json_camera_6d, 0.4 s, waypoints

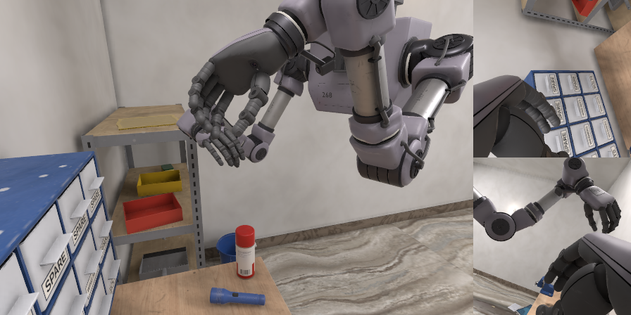R 1 7 688, 57 80 -19, 19 -35 -92, 27, tips 15 28 124, 23 70 125, 5 69 125, -13 70 122, -33 71 109. L -16 -43 370, -31 90 -32, 78 4 -63, 32, tips 15 -23 124, 23 -70 126, 5 -70 125, -13 -70 122, -33 -72 110. Base. Camera 1492, -2 -95 -31
{"right": {"position": [0.001, 0.007, 0.688], "rotation": [0.798, -0.492, 0.348, 0.186, -0.348, -0.919], "gripper": 0.027, "thumb": [0.015, 0.028, 0.124], "index": [0.023, 0.070, 0.125], "middle": [0.005, 0.069, 0.125], "ring": [-0.013, 0.070, 0.122], "little": [-0.033, 0.071, 0.109]}, "left": {"position": [-0.016, -0.043, 0.370], "rotation": [0.548, 0.440, 0.712, 0.778, 0.044, -0.626], "gripper": 0.032, "thumb": [0.015, -0.023, 0.124], "index": [0.023, -0.070, 0.126], "middle": [0.005, -0.070, 0.125], "ring": [-0.013, -0.070, 0.122], "little": [-0.033, -0.072, 0.110]}, "base": [0.000, 0.000, 0.000]}

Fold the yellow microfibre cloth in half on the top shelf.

{"right": {"position": [-0.098, -0.032, 0.636], "rotation": [0.954, -0.244, 0.174, 0.151, -0.111, -0.982], "gripper": 0.032, "thumb": [0.015, 0.023, 0.124], "index": [0.023, 0.070, 0.125], "middle": [0.005, 0.071, 0.125], "ring": [-0.013, 0.070, 0.122], "little": [-0.033, 0.071, 0.109]}, "left": {"position": [-0.037, -0.066, 0.402], "rotation": [0.356, 0.166, 0.920, 0.907, 0.173, -0.383], "gripper": 0.032, "thumb": [0.015, -0.023, 0.124], "index": [0.023, -0.071, 0.125], "middle": [0.005, -0.070, 0.125], "ring": [-0.013, -0.070, 0.122], "little": [-0.033, -0.071, 0.110]}, "base": [0.000, 0.000, 0.000]}
